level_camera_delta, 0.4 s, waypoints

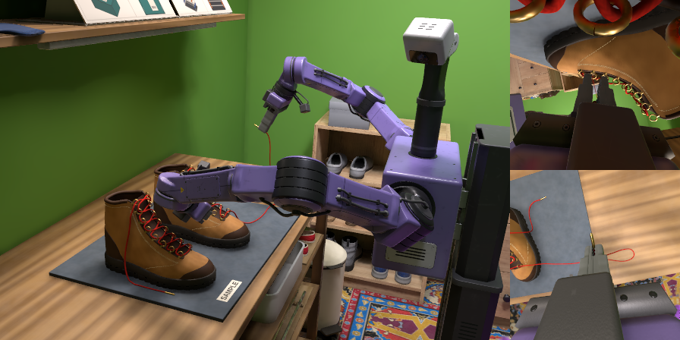R 43 410 1553, -41 90 16, 40 2 92, 3. L -113 548 1201, 24 58 77, -77 -37 52, 12. Base. Camera 671, 1 34 94, 100 -4 0

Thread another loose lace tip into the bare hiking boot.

R462553394526415487497 L500500500 B500500500
